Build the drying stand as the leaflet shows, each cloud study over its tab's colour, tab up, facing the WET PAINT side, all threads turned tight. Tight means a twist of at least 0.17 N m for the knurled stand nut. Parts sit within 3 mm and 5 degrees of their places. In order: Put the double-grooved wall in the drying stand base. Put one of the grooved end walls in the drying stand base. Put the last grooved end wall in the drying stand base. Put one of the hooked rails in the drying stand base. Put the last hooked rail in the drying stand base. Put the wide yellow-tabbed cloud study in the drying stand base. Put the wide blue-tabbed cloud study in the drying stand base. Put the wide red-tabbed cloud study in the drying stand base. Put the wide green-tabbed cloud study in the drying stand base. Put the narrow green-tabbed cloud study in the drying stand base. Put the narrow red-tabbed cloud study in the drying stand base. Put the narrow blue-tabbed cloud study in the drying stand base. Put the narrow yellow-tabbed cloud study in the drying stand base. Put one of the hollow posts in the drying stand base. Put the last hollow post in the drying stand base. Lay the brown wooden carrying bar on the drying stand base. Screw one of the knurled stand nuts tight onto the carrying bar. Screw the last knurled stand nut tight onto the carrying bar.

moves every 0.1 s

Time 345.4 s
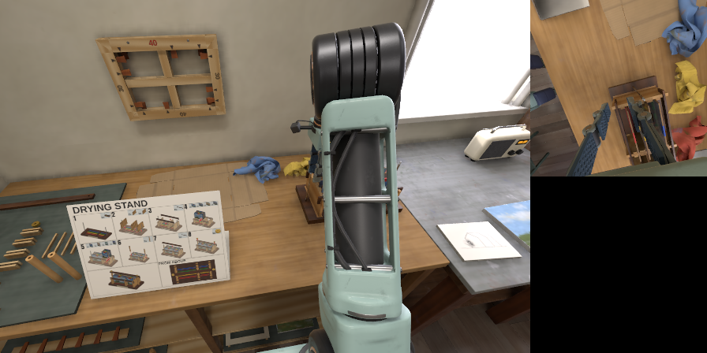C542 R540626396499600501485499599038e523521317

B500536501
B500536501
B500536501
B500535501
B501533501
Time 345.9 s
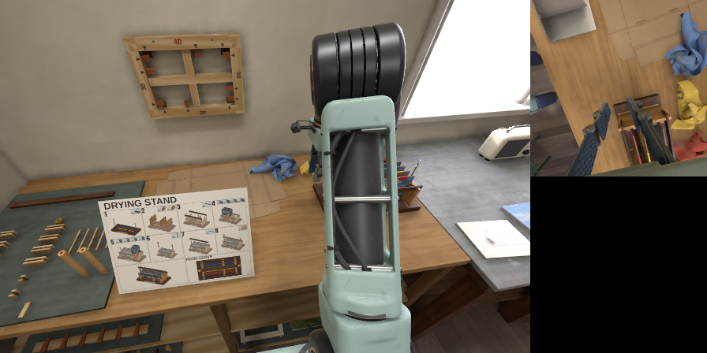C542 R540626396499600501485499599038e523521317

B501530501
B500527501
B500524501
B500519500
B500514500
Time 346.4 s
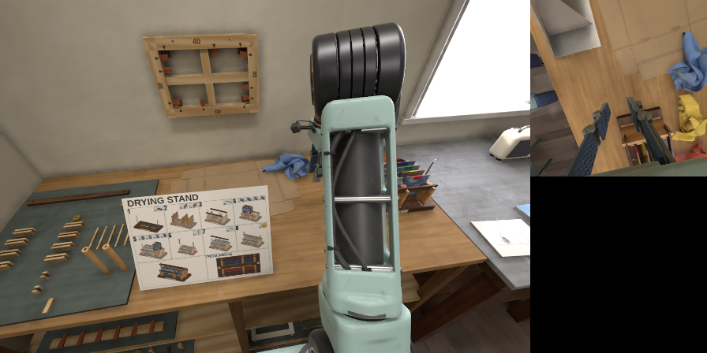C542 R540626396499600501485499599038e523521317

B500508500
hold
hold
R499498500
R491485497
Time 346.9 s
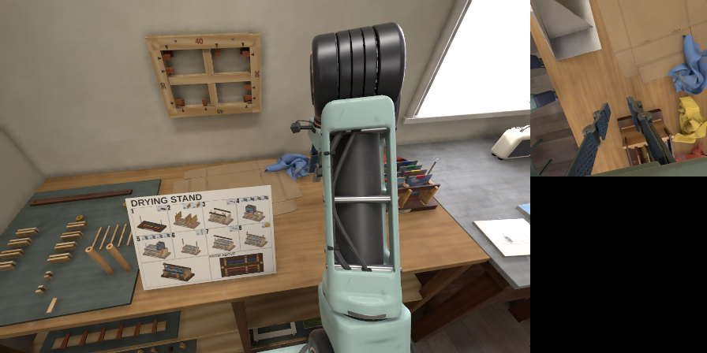C542 R540626395499600500485499599038e522521316

R480471493
R467469488
R456475484
R450482482
R449486482
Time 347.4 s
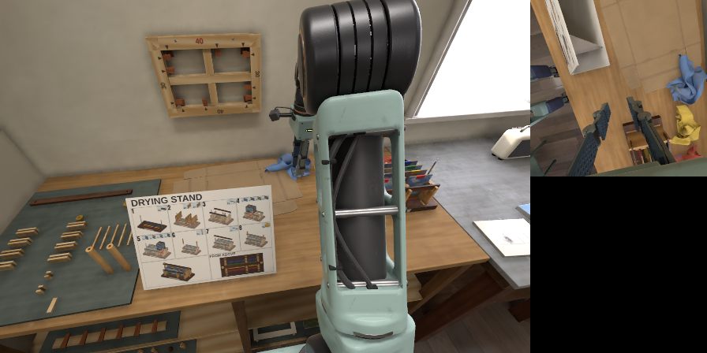C542 R521612389499600501485499599038e517514305

R447489482
R447492481
R446494481
R446496481
R447497482
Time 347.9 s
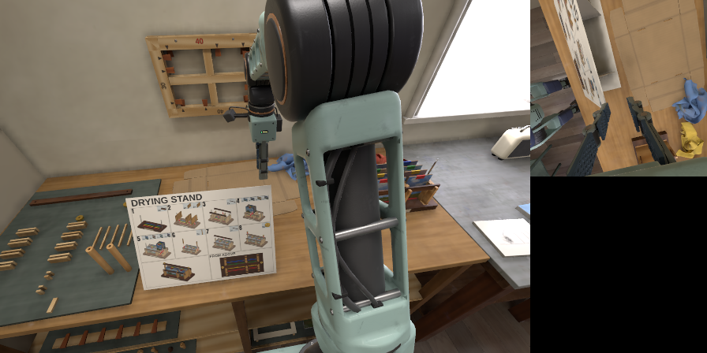C542 R492608379499600501485499599038e510511297

R447497481
R446497481
R446498481
R446499481
R447500481
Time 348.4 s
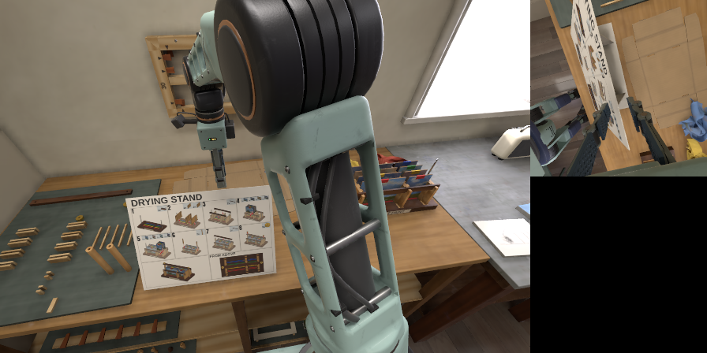C542 R464607368500600500485500599038e502511293

R446499481
R446499481500501500500
R446499481
R448500481
R447499481
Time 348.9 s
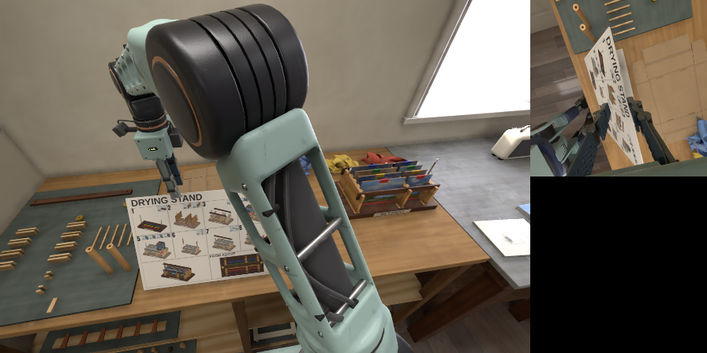C542 R435606358500600500486500599038e490516293

R446499481
R445500480499500501500
R447500481
R447501482
R446504481
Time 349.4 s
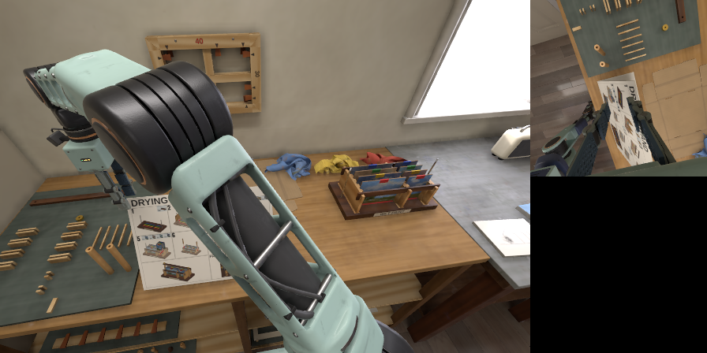C542 R408606349500600499486501599038e474527294

R448510481
R450516482
R453524483
R457532485
R465542488
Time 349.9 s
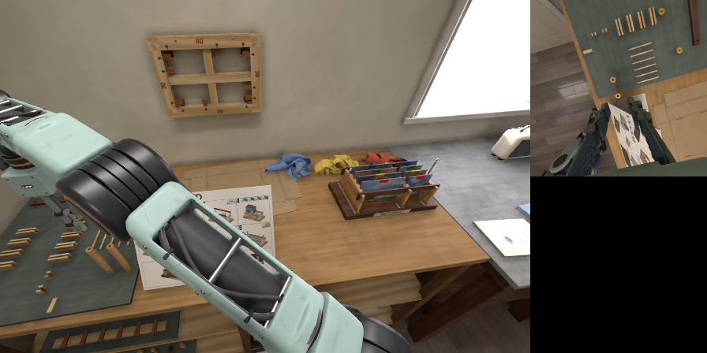C542 R380617338500600499486501599038e456549296

R474547491
R485546496
R492539499
R497523499
hold
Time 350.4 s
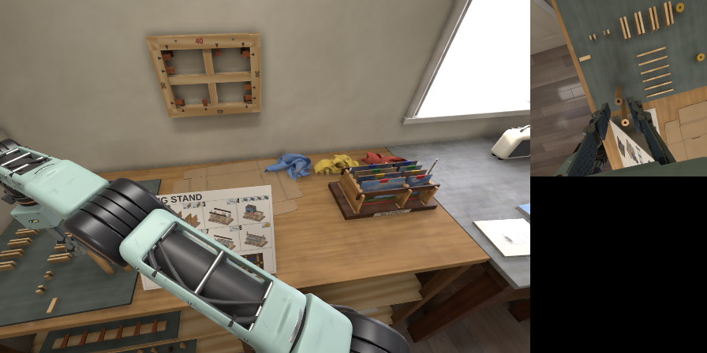C542 R372638335500600499486501599038e450562296

R500499500
hold
hold
hold
R499500500
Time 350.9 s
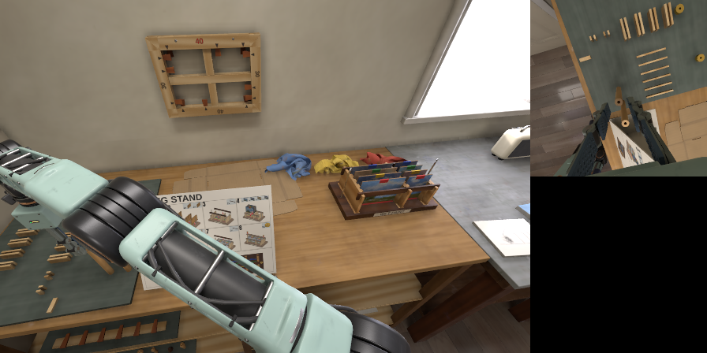C542 R372638336499600499486501599038e450561296

hold
hold
hold
R500511500
R500523500
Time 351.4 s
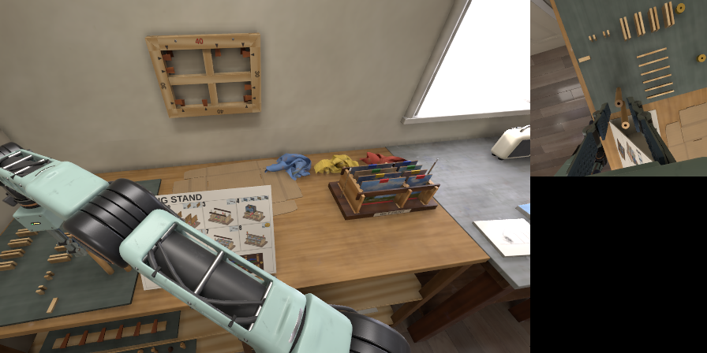C542 R371641336500600499486501599038e449562296

R500530500
R500529500
R500530500
R500529500
R500527500
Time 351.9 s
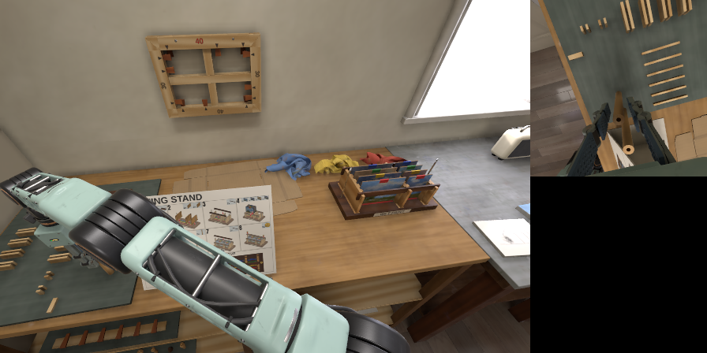C542 R372655336500600499486501599038e448567296

R500521500
R500514500
R499507501
hold
R500501500
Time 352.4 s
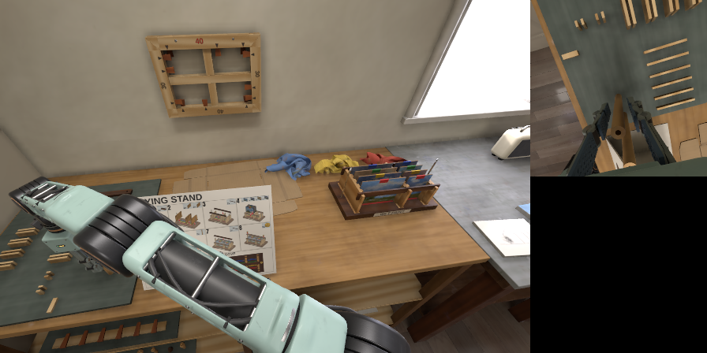C542 R371662336500600499486501599038e447571297

R500500500500500500471
hold
R500500500
hold
hold
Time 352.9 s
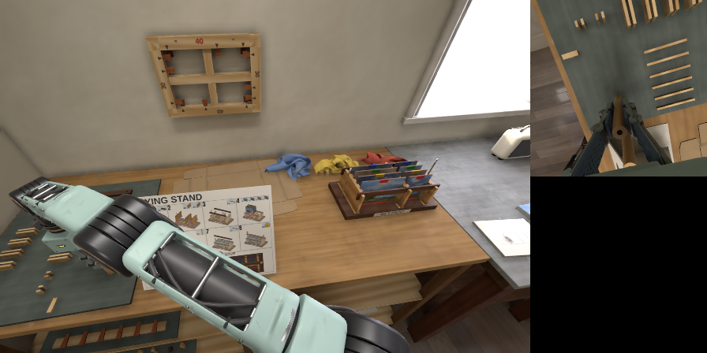C542 R371662336499600499486501599017e447571297

hold
hold
hold
R500482500
R500463500
R501449500
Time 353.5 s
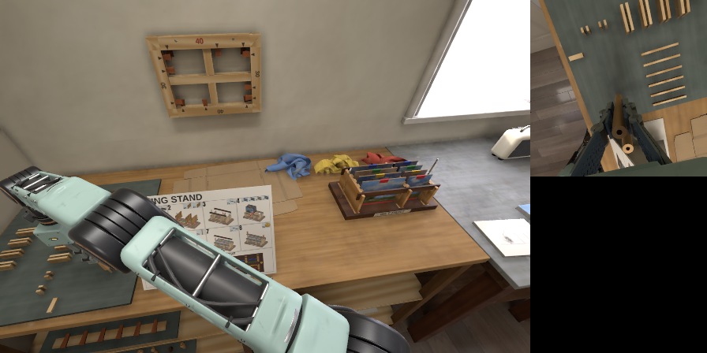C542 R371655336499600499486501599017e448567296

R502446500
R503444501
R506445501
R512446502
R517448504
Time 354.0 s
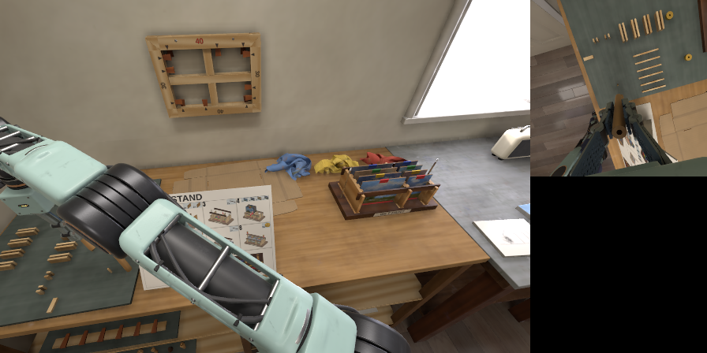C542 R375622336499600499486500599017e452555295

R523450506
R529454508
R536460509500501499500
R541464511
R545471512
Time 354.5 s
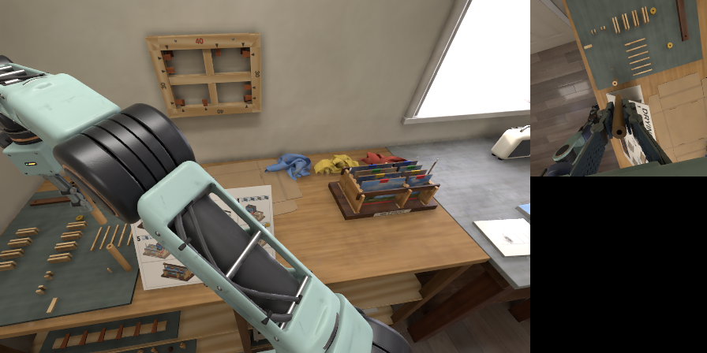C542 R393600341499600500486500599017e465535293

R548476513
R550481514
R551485514
R552490515
R552493516
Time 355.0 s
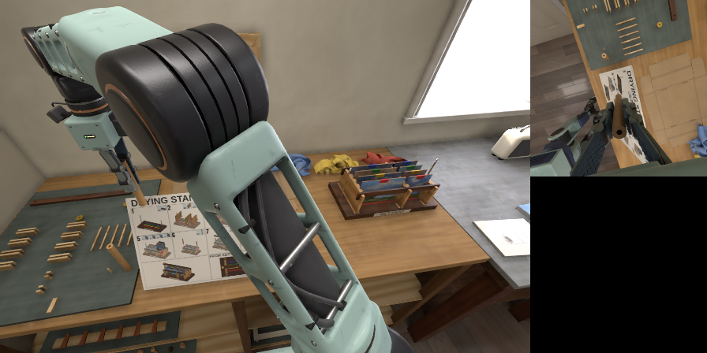C542 R421592349499600500486500599017e484518290

R553496517
R553499517
R553501517
R553501518
R553502518
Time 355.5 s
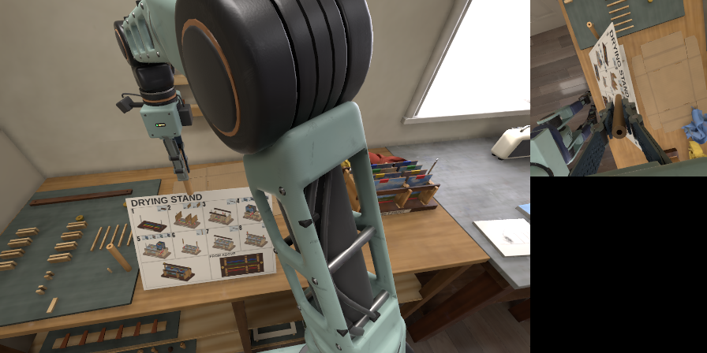C542 R449591358499600500486500599017e499510287

R553502518
R552502519
R552502519
R552502519
R552503520
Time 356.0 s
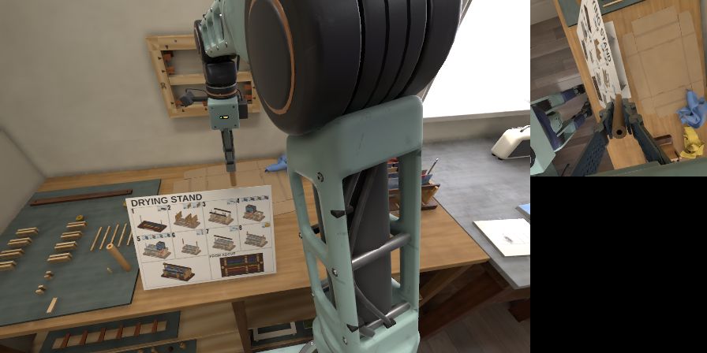C542 R478593368499600499486500599017e508507287

R551503521
R551503521
R550502520
R551502521
R551502522
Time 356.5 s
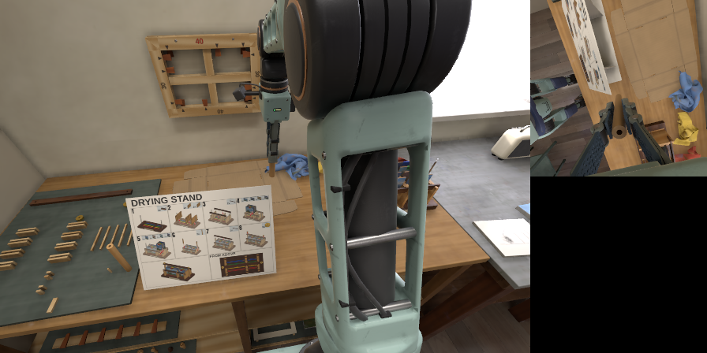C542 R505594380499600499486500599017e513508293

R551503522
R550503522
R548503521
R547503521
R547504522
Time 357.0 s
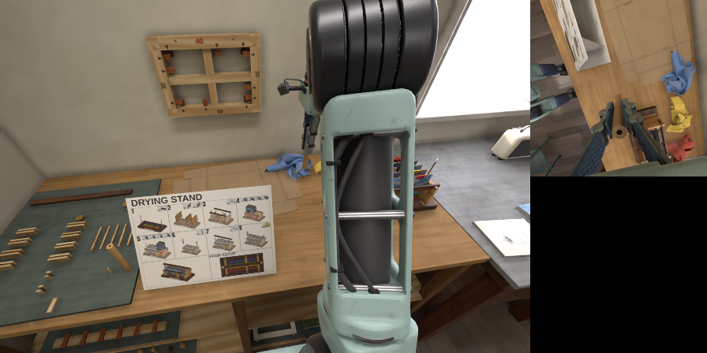C542 R529596390499600500486500599017e519513304

R547505522500499500500
R546506522
R546507523
R546508523
R546510523
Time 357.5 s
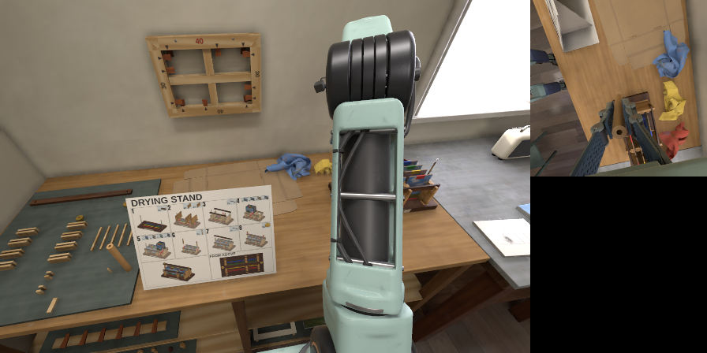C542 R557599404498600499486501599017e529524319

R545512524
R543516523
R540520522
R532525517
R522527512
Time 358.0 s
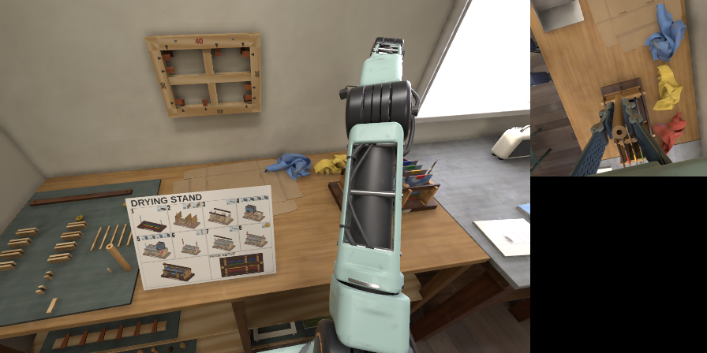C542 R576609414498600499486501599017e543542333

R511517506
hold
hold
R499499500
R500501500
